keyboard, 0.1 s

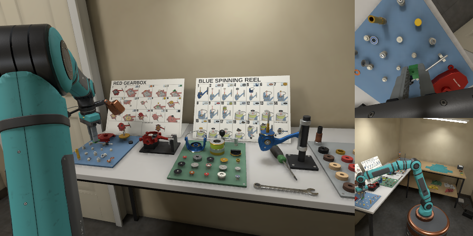R -405 377 881, 0 100 0, -73 0 69, 17. Base. Camera 430, -2 33 94, 100 7 0

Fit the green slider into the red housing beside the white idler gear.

> d20 r3 w1 q7 x2
